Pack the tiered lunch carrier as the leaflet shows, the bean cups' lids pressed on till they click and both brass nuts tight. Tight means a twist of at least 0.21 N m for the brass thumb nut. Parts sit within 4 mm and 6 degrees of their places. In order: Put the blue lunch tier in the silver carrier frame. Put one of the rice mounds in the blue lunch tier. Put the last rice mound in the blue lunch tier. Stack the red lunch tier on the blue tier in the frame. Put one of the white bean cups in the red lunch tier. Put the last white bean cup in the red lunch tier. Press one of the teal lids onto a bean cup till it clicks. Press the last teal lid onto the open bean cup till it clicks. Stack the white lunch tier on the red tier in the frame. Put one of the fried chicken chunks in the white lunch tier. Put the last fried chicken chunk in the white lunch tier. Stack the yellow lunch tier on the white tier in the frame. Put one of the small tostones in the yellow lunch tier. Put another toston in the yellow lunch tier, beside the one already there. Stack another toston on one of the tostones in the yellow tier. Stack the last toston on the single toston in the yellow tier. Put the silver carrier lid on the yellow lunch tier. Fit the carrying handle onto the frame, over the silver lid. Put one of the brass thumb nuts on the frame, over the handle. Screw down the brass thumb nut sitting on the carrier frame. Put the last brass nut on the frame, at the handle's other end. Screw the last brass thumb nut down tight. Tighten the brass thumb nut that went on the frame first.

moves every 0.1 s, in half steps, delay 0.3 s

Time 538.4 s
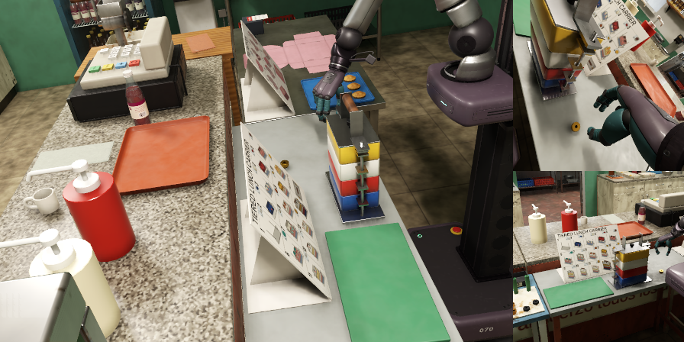C534 R538682581502600500428501430040t515519624i524574625m507574625r490540566l479539559e597553601

R503548500
R503524500
hold
hold
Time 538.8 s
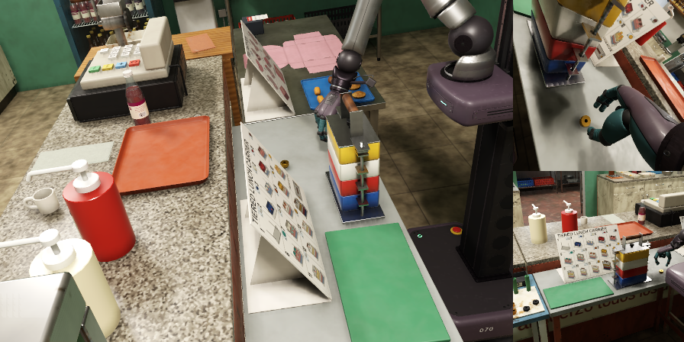C534 R538700583501600500429500430040t515519624i524574625m507574625r490540566l479539559e587567617

hold
hold
hold
hold
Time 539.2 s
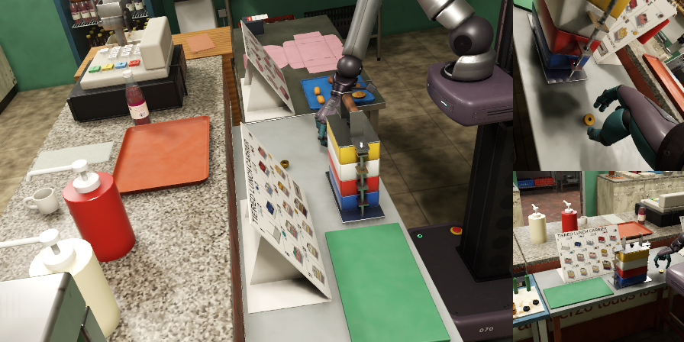C534 R539703583500600500429500430040t515519624i524574625m507574625r490540566l479539559e586570620

R500498497
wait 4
Rt500497501i499505501m499496498
Rt500487502i497515502m498483487
Rt500477500i494521500m499471468
Rt500474498i494524497m500477459
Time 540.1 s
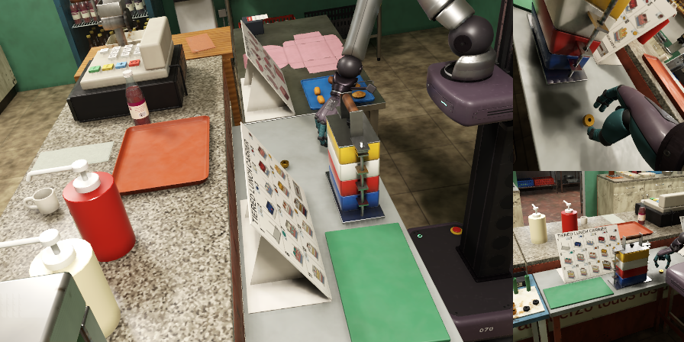C534 R538703582500600500429500430040t515519624i524574625m507574625r490540566l479539559e586570620

Rt500481497i494517496m501489466
Rm501497485
Rm500499494
Rm500500496
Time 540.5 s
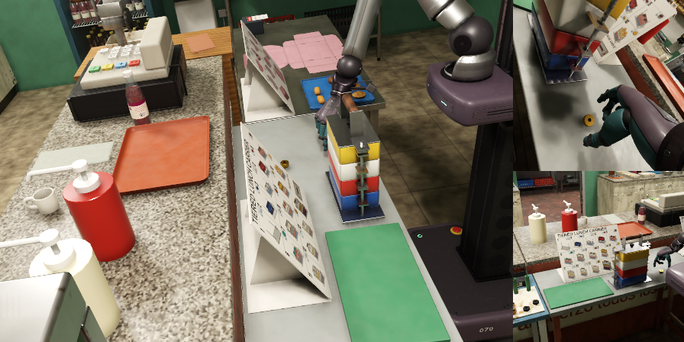C534 R538703582500600500429500430059t515497625i518597626m505546594r490540566l479539559e586570620

Rt500504501i500492502
R501504499t500511501i500481502
R501508499t500513501
R500514497t500513500i500488500
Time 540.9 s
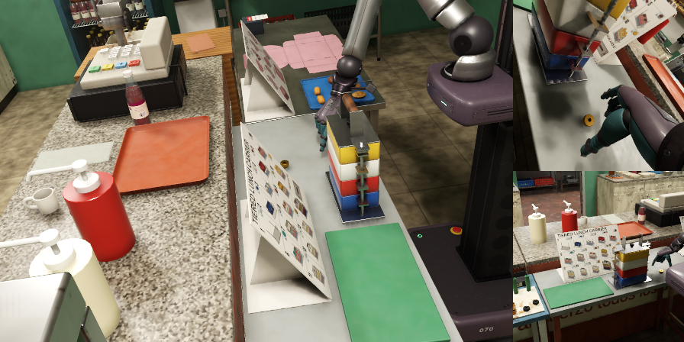C534 R538703582500600500429500430072t515488623i515606623m506543576r490540566l479539559e586570620

R500522497t500512500i500489500
R500524497t500512500i500488500
R501524499t500513500i500494500
R501522499t500510500i500495500
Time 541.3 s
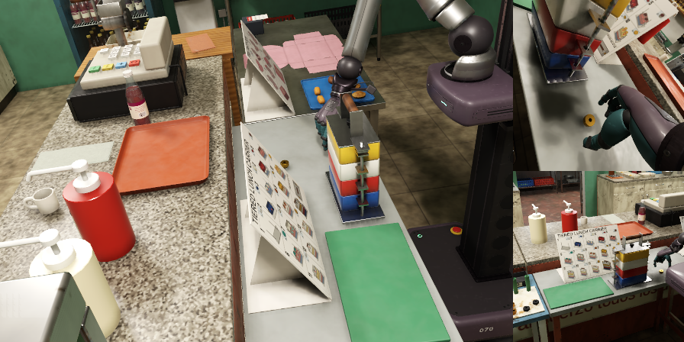C534 R538704582500600500429500429048t515502624i515587625m506544574r490540566l479539559e585571621

R500518500t500502500i500495500
R500516500t500499500i500497500
R500512500t500501500i500497500
R503510500t500507499i500493499m500500498r500500499l500500499
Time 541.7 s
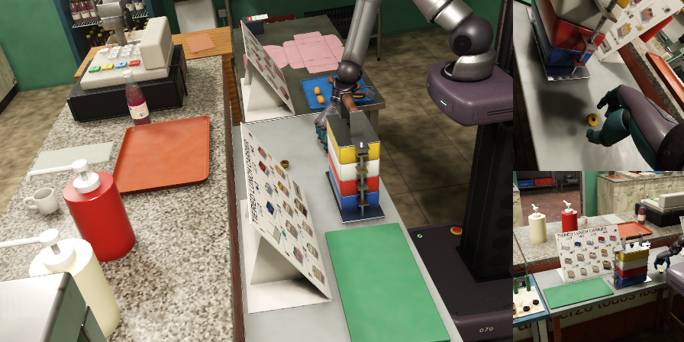C534 R538708582500600500429500429029t515517624i515577625m506543574r490540566l479539559e583575623

R503506500t500505500i500495500m500500501r500500501l500500501
Rt500505500i500495500m500500501r500500501l500500501
R501500499t500503500i500496500r500500501
Rt500504500i500495500
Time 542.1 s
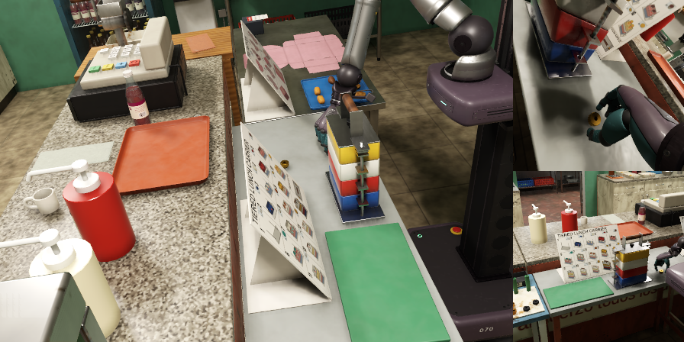C534 R538710582500600500429500430024t515519624i515572625m506543573r490540566l479539559e581577624

Rt500504500i500495500l500500499
Rt500504500i500495500
Rt500499500i500495500
Rt500503499i500496499r500500499
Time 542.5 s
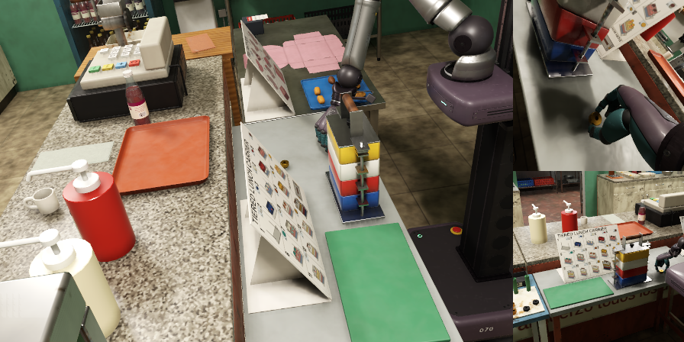C534 R538711582500600500429500430016t515524624i515566625m506543574r490540566l479539560e581577624

Rt501508498i501492497m500500498r500500497l501501498
Rt501514497i502490496m500500497
Rt501513497m500500497r500500497l501501497
R501492501m500500497r500500497
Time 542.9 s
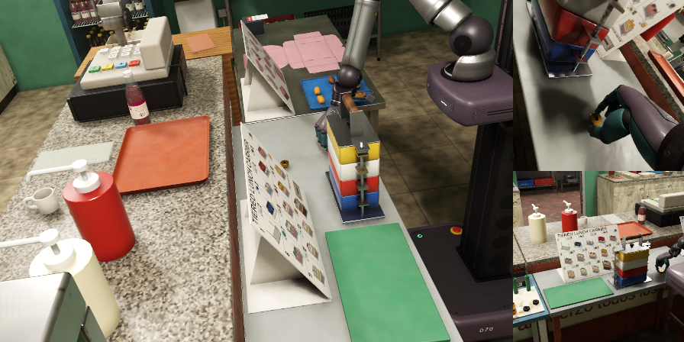C534 R538711582500600500429500429014t515524624i515563626m506543574r490540566l478539559e581577624

R501480501i501490497m500500497r500500497l500500498
R503454500i501489497m500500497r500500497l500500498
R501422499
R502392496m500500497r500501497l500501498
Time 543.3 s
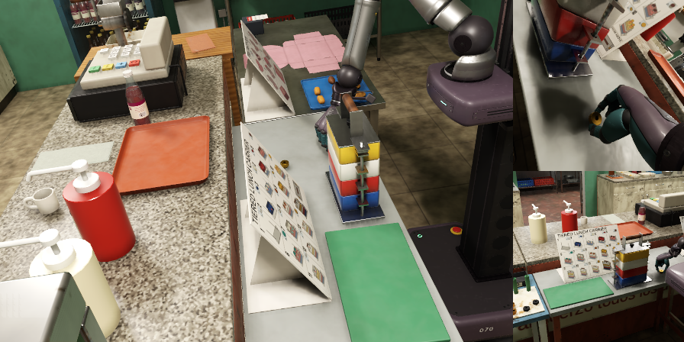C534 R538711582500600500429500430012t515526624i516563625m506544571r490540562l479540556e581577624

R502372493500498500500
R503362489m500500497r500501498l500501498
R506358486
R507356481m500501497r500501498l500501498
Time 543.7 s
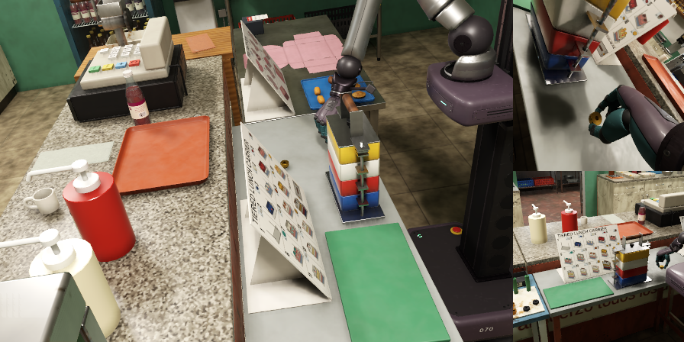C534 R538700582500600500429500430012t515526624i515563625m506544568r490540559l479540554e587568619

R508358474
R509360465
R510364454t500511498r499502499
R512370438500498500500
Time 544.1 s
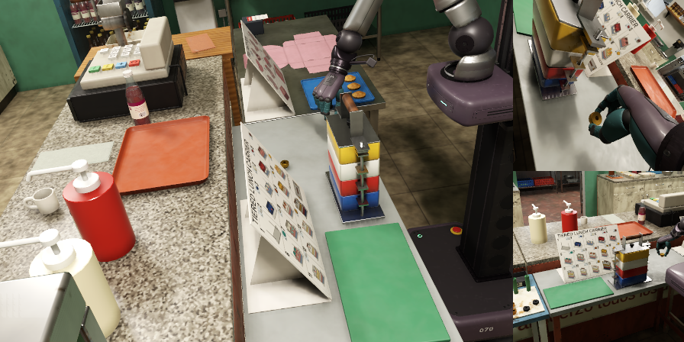C534 R538678580499600500430500429012t515526624i515563625m506544564r490541557l478542552e600551601

R514384420
R518406403500496500500
R518436392499496499500
R518466398499496499500
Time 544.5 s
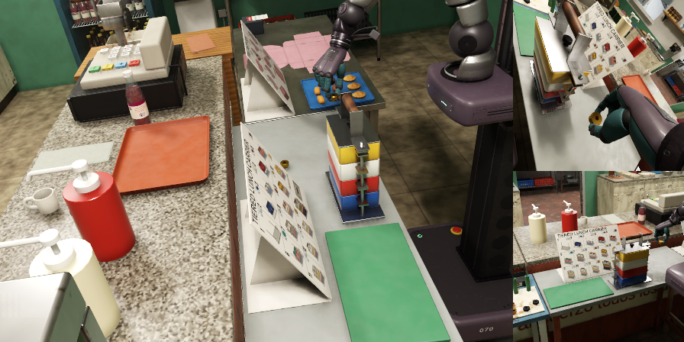C534 R539656573500600500430500429012t515526624i515563625m506545563r490543556l478542551e618542586

R513494421
R510510451
hold
R503506492
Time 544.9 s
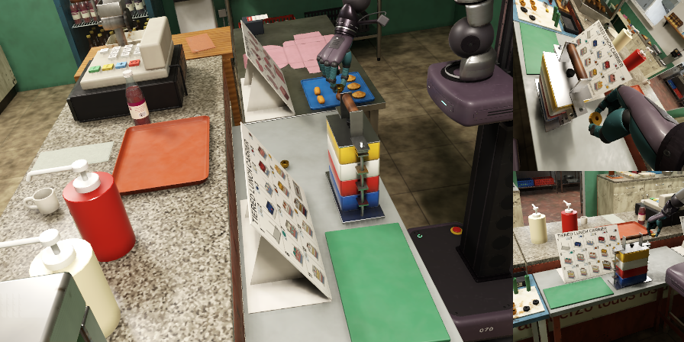C534 R542644557500600500431500427012t515526624i515563625m506545563r490543556l478542551e629540579

hold
hold
hold
R501500501
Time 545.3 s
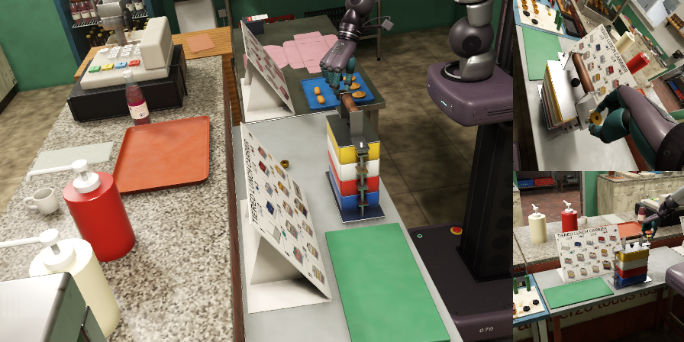C534 R543645551500600500432500427012t515526624i515563625m506545563r490543556l478542551e629540579

R500502500
R501508499
R501510499
R500512500
R501512501
R501514501
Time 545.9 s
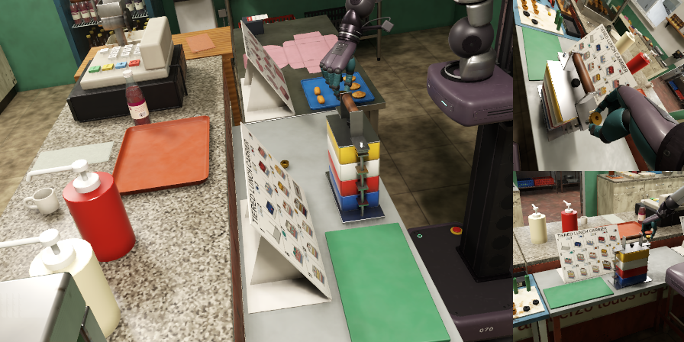C534 R543646550500600500432500427012t515526624i515563625m506545563r490543556l478542551e628540579

R501514501
R501514501
R501512501
R503512500
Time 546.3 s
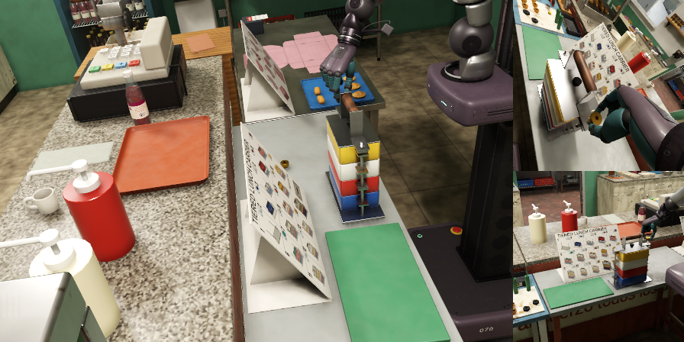C534 R542648550500600500432500427012t515526624i515563625m506545563r490543556l478542551e626540580

R503512500
R501514501
R501514501
R501514501
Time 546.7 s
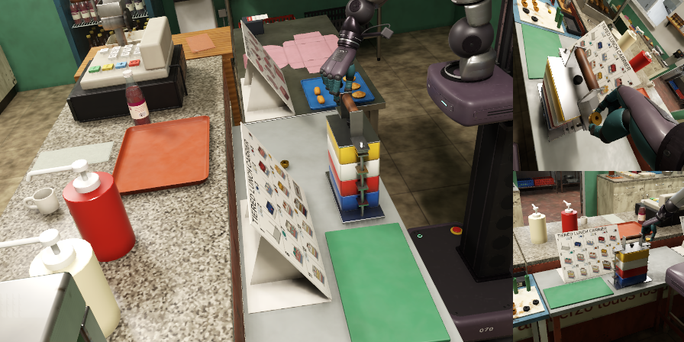C534 R542650550500600500432500427012t515526624i515562625m506545563r490543556l478542551e624541580

hold
R501498501
hold
hold
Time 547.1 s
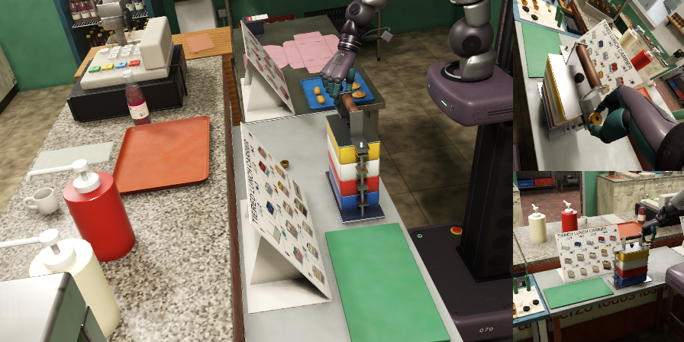C534 R542652550500600500432500427012t515526624i515562625m506545563r490543556l478542551e623541581

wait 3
R503500500t501510498i502490497m500500501r500500501l500500501
Rt500499500i500501500m500500502
Rt499495500i500505500m500500503r500499502l500499502
Rt495496500i504504500r500499502
Rt489500500i510500500m500500502r500499502l501499502
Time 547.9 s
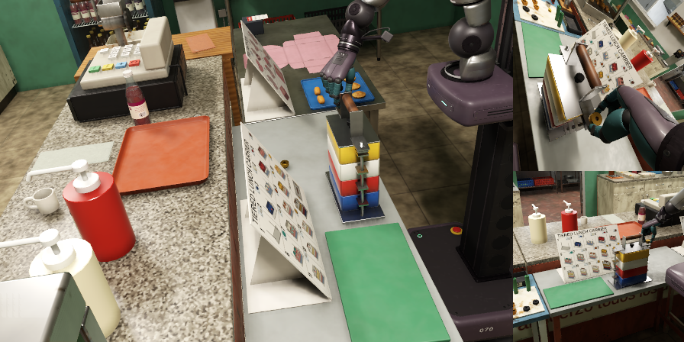C534 R542652550500600500432500427013t515526624i516562625m506545563r490543556l478542551e623541581

R501498501t486505500i514495500m500500502r500500502
Rt488508500i512493500
Rt495509500i505492499m500500502r500500501l500500501
Rt504511500i497490498r500500501
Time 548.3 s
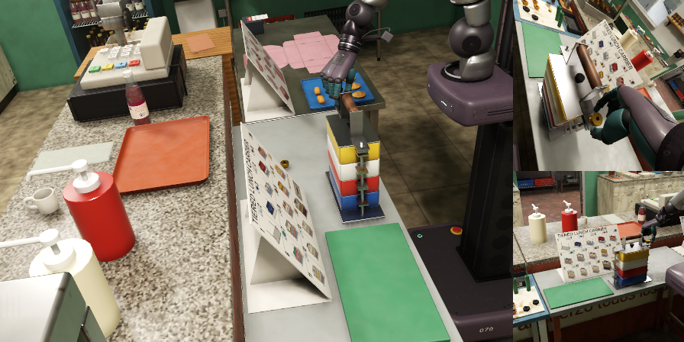C534 R543652550500600500432500427017t507523625i523565625m506545566r490542559l478541553e623541581

Rt510513499i493487497l500500501
Rt512508500r500500501
Rt511507499i495492497m500500501
Rt511507499i494492496
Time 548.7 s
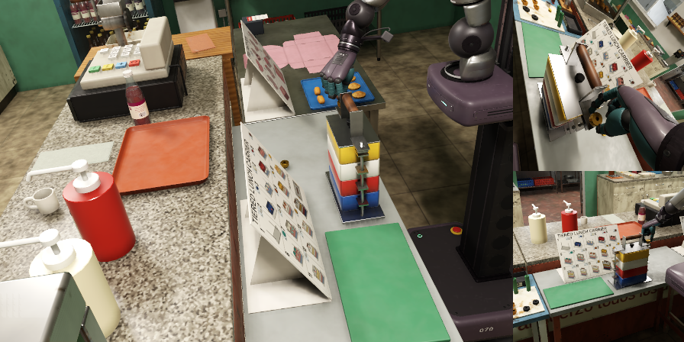C534 R542652550500600500432500427003t500532625i529555624m506544568r490542560l478541555e623541581

Rt511508498i493493496l501500501
Rt512509498
Rt513510497i494492496
Ri494491496
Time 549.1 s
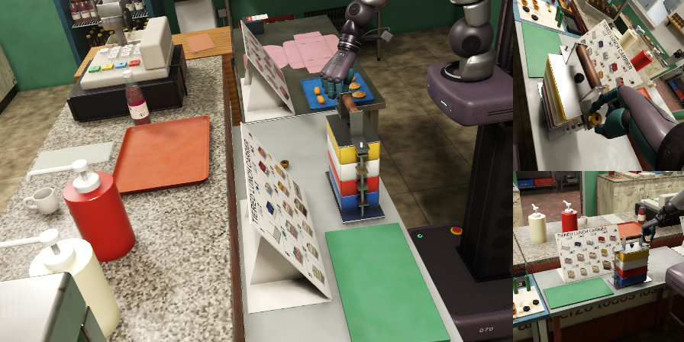C534 R542652550500600500432500427005t503530625i527556625m506544569r490542561l478541555e623541581

Rt512512497
Ri497489496
Rt504500500i497501500
Rt503498500i498504500
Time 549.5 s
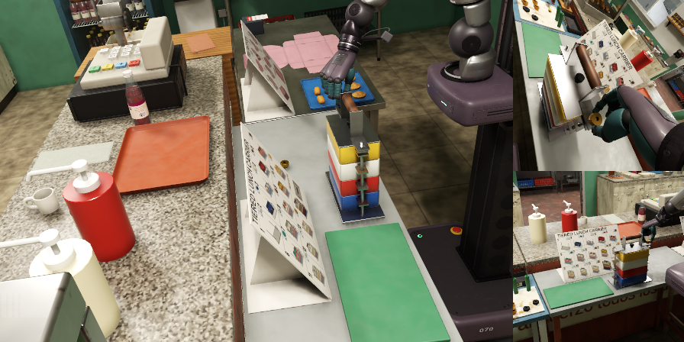C534 R542652550500600500432500427011t509526625i519560625m506545569r490542561l479541556e623541581

Rt502496500i499505500
Rt498497500i502504500
Rt492500500i508501500
Rt487504500i513496500r500500501
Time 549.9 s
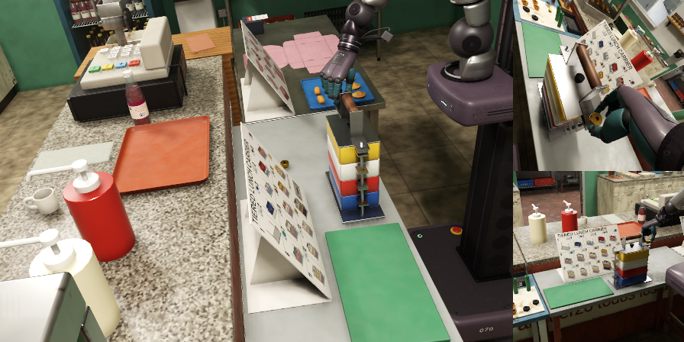C534 R542652550500600500432500427015t514524625i515564625m506545569r490542561l479541556e623541581

Rt486508500i513493500
Rt492508499i508492499
Rt501510499i500491498
Rt508512499i494488497
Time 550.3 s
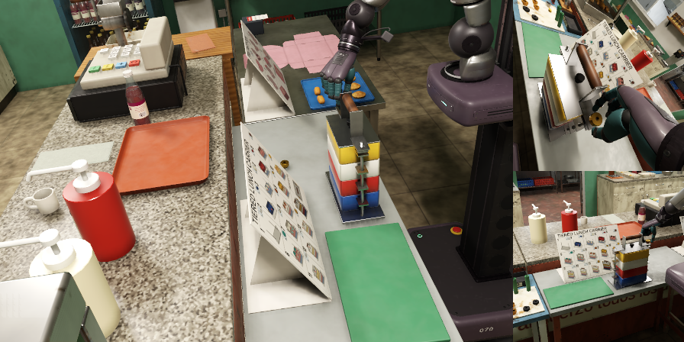C534 R542652550500600500432500427015t504524625i526564626m506545569r490542562l479541556e623541581

Rt510512499i492488497
Rt511507500i494492498
Rt511507499i495492497
Rt512508499i495492496
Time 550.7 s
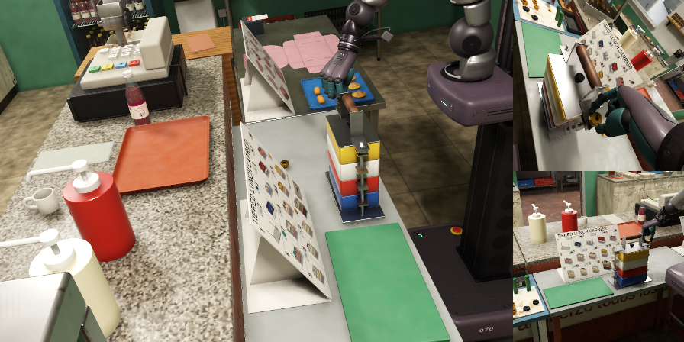C534 R542652550500600500432500427003t500532625i529555625m506545569r490542562l479541556e623541581

Rt512509498i494492496
Rt513509498i494492496
Rt513510497i494491496
Rt512512497i495490496
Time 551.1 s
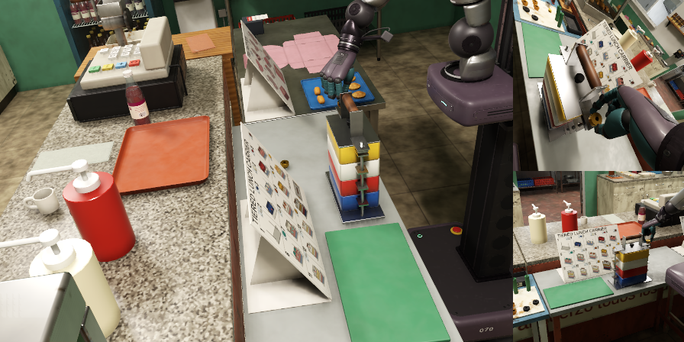C534 R542652550500600500432500427006t503530625i526557625m506545569r490542562l479541556e623541581

Rt511513497i496489496
Ri498489496
Rt504499499i498502499
Rt502496499i499505500
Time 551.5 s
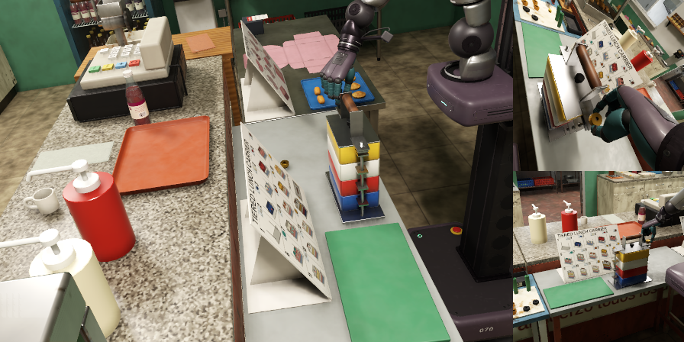C534 R542652550500600500432500427012t510526625i518561625m506545569r490542562l479541556e623541581

Rt500496499i501505500
Rt494498500i505502500
Rt488502500i511498500
Rt486507500i514494500
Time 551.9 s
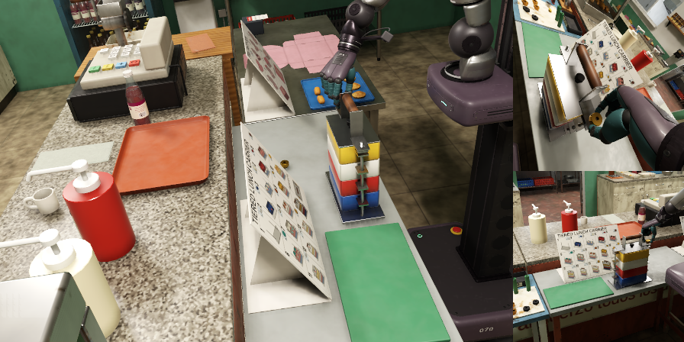C534 R542652550500600500432500427016t514523624i515565625m506545569r490542562l479541556e623541581

Rt489509500i510492500
Rt497509500i503491499
Rt505511500i496489498
Rt510512499i493488496
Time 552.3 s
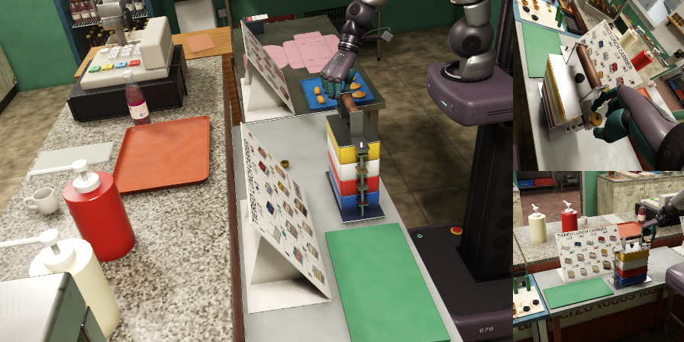C534 R542652550500600500432500427013t501526624i529562625m506545569r490542562l479541556e623541581

Rt512508500i494491497
hold
Rt511507499i494492497
Rt512508498i494492496
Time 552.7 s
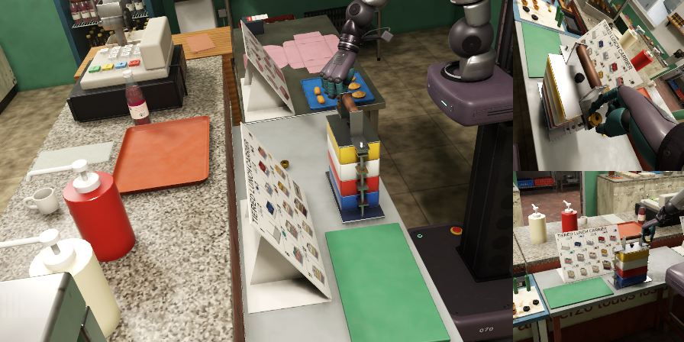C534 R542652550500600500432500427003t501532625i529555625m506545569r490542562l479541556e623541581

Rt512509498i493492496
Rt513510497i494491495
Rt513511497i494491496
Rt512512497i495490496
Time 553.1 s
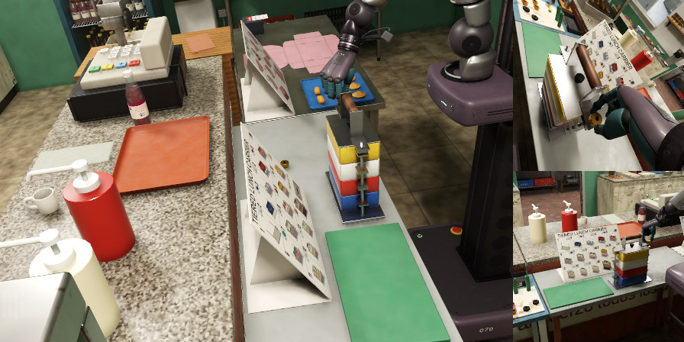C534 R542652550500600500432500427007t503529625i525558625m506545569r490542562l479541556e623541581

Rt511513497
Rt504500500i497501500
Rt502497500i499504500
Rt500496500i500505500
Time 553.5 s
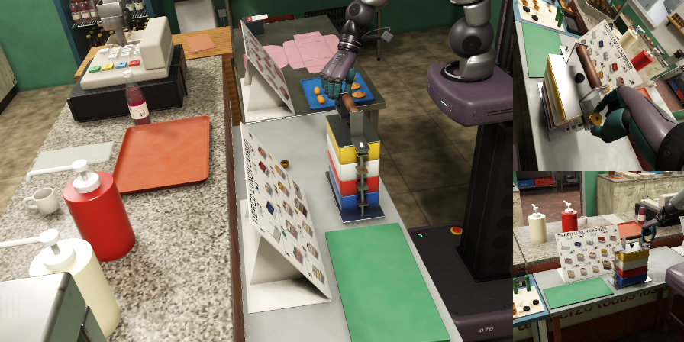C534 R542652550500600500432500427013t512526625i517562625m506545569r490542562l479541556e623541581

Rt497497500i504503500
Rt490500500i509500500
Rt486505500i513495500
Rt486508499i512492499
